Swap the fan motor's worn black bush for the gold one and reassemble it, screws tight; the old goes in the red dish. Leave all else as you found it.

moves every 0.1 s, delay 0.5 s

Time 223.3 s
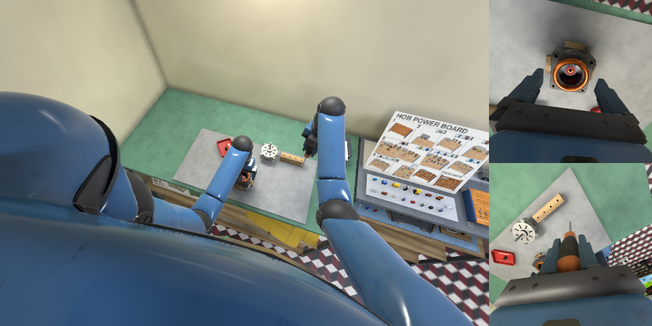C561 R565671361500600500571500430030e558629283 L498708355500600500406500534093e463651283 E525560

L533490533500500500460
L535495535500500500460
L535497535500500500469
L532499533
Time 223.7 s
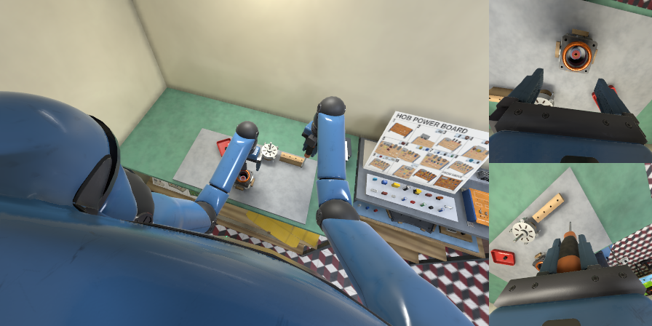C561 R565671361500600500571500430030e558629284 L503694361500600501406500534093e466650289 E525560

L529499529
L522499522
L515499515
L507500508
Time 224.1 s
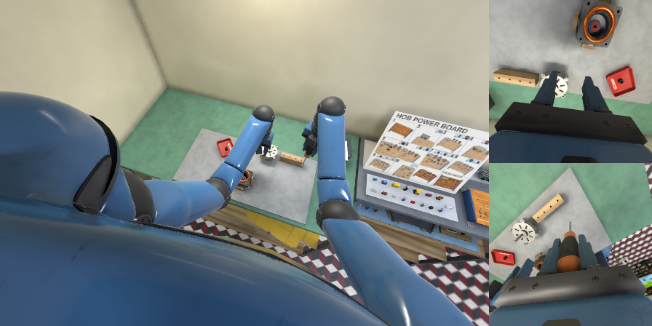C561 R565671361500600500571500430030e558629283 L518691376500600500406500533039e477642305 E525560

L502499502
hold
hold
hold
